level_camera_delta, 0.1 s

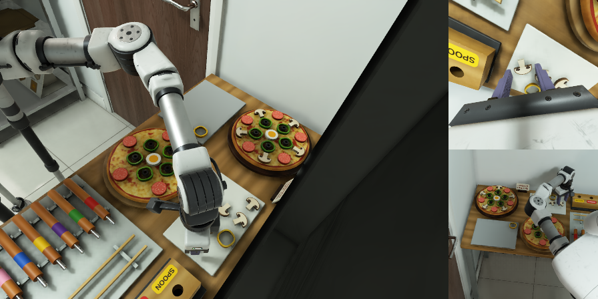R 4 629 226, 0 100 1, -6 -1 100, 48. Base. Camera 674, 9 79 61, 99 -11 0

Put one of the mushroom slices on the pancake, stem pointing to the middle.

R501507499500500500500 B500500500
